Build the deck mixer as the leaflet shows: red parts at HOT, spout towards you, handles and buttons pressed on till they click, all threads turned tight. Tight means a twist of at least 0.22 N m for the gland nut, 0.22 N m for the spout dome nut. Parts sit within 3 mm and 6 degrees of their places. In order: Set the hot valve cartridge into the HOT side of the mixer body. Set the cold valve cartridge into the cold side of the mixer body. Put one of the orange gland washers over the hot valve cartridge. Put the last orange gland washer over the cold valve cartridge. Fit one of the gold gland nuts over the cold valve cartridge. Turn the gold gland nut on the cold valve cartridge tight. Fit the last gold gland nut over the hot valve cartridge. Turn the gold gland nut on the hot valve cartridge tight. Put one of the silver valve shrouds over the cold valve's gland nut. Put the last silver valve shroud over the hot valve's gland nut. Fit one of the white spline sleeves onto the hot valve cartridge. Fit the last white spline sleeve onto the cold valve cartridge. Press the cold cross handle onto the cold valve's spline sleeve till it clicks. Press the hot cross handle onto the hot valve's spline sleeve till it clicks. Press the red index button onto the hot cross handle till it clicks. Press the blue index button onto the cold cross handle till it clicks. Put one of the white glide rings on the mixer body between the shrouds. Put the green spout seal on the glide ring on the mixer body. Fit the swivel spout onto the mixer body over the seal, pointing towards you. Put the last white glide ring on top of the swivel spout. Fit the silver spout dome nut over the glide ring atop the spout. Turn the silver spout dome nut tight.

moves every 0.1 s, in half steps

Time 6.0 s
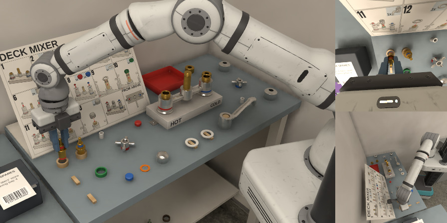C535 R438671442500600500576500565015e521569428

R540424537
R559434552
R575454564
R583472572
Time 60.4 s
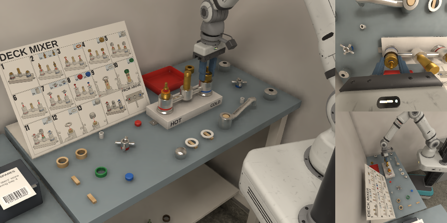C535 R542662530500600500427500432036e575539472

hold
R500500500500502500500
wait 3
R500500500500500500510
R500500500500500500507
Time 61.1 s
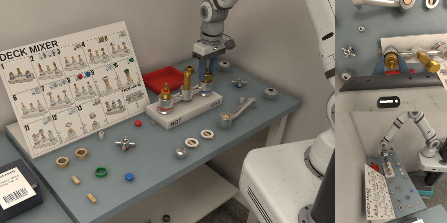C535 R542662530500600500426500433036e575539472

hold
hold
hold
hold
R500498500500474500500
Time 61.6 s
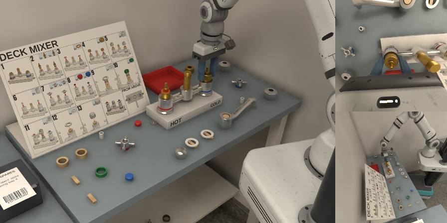C535 R542663530500600500426500433043e575539472

R500498500500430500500
R500500500500398502500
R500500500500388502500
R500500500500386500500
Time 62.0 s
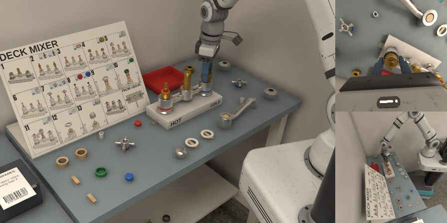C535 R542662530500600500469500405043e575539472

R500498498500384500500
R500500498500384500500
R500500500500386502500
R500500500500386502500
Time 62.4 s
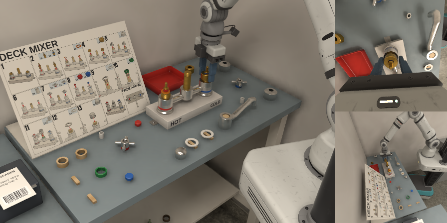C535 R542662530500600500550500413043e575539472

R500498500500386500500
R500498500500384500500
R500500500500384500500
R500500500500386502500
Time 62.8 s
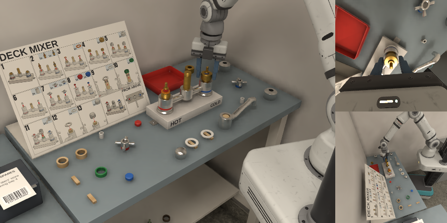C535 R542662530500600500599500488043e575539472

R500500500500386502500
R500498500500386500500
R500500500500386500500
R500500500500384500500
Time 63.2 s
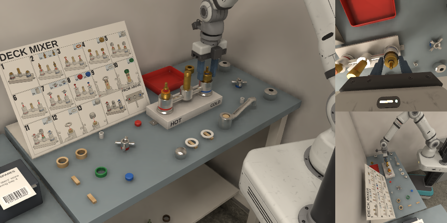C535 R542662530500600500576500565043e575539472

R502500500500384500500
R500498498500386502500
R500498498500386502500
R500500500502386500500
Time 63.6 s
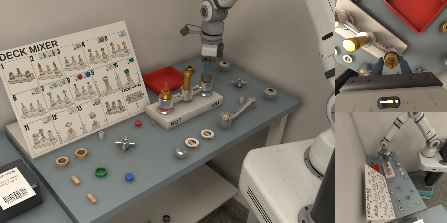C535 R542662530500600500503500600043e575539472

R500500500502384500500
R500500500500384500500
R500498500500386500500
R500500500500386502500
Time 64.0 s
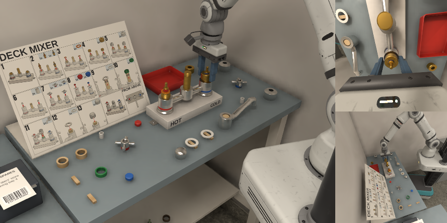C535 R542662530500600500428500570043e575539472

R500500500500386502500
R502500500500410500500
R500498500500454500500
hold
